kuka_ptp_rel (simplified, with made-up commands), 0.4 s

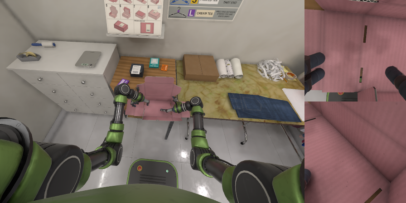R joints 4 11 80 59 -100 8, 596 -70 768, 55 65 -52, 82 -55 18, 120, tips 0 -69 146, 12 68 147, -12 68 147. L joints 0 9 103 45 -97 101, 547 131 805, 17 -9 -98, 3 -99 9, 80, tips 0 49 146, 12 -48 147, -12 -48 147. Torso joints 550. Base. Camera 102 6 1543, 54 5 -84, 9 -100 0

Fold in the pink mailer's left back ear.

R: GRIP(123.4)
L: PTP_REL {A1 11.41, A2 7.45, A3 -12.96, A4 5.19, A5 -4.97, A6 -9.42}
L: GRIP(79.8)
